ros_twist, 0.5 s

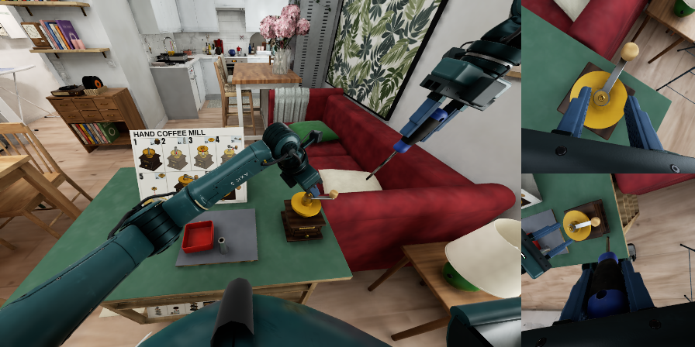R 412 -370 1237, 6 29 -96, -6 -96 -29, 33. L 453 -188 1053, 17 -50 -85, -95 -33 1, 40. Base. Head -6 40. Camera 114 -9 1406, 76 -8 -64, -11 -99 0

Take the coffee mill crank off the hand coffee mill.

right_twist: {linear: {x: 0.000, y: 0.000, z: 0.000}, angular: {x: 0.00, y: 0.00, z: 0.00}}
right_gripper: {position: 0.000}
left_twist: {linear: {x: 0.004, y: -0.007, z: -0.005}, angular: {x: -0.01, y: 0.00, z: 0.01}}
left_gripper: {position: 0.040}
cmd_vel: {linear: {x: 0.000, y: 0.000}, angular: {z: 0.000}}
head: {pan: 0.00, tilt: 0.00}
